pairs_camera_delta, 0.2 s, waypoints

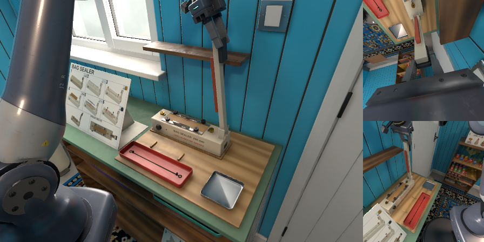R 116 -230 598, 45 85 29, 56 -52 65, 37. Base. Camera 600, -6 -81 -59

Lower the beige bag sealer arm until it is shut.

position x=-45 y=-7 z=+33 rotation rx=+2.3 ry=-2.9 rz=+2.8 grip=-11 | base forward=+0 left=+0 turn_left=+0.0
